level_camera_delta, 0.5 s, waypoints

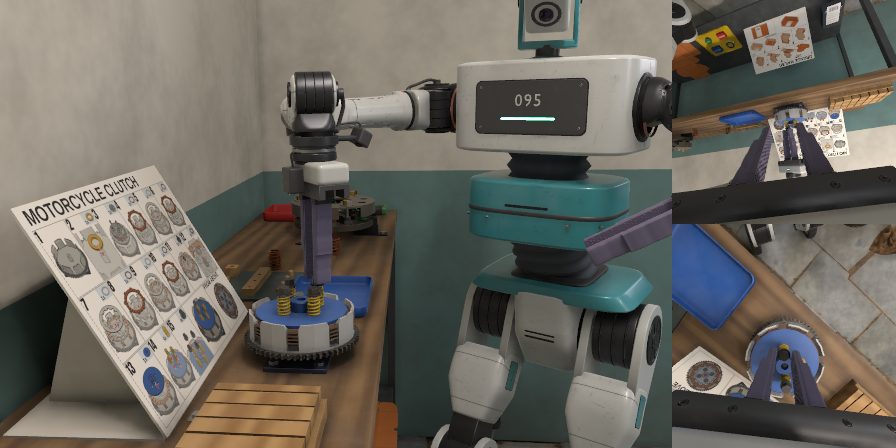R -33 256 902, 0 100 0, 44 0 -90, 24. L 331 198 784, -83 50 26, -30 0 -95, 40. Base. Camera 1196, 0 20 98, 100 2 0

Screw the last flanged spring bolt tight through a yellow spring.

R500501500500466500476 B500500500
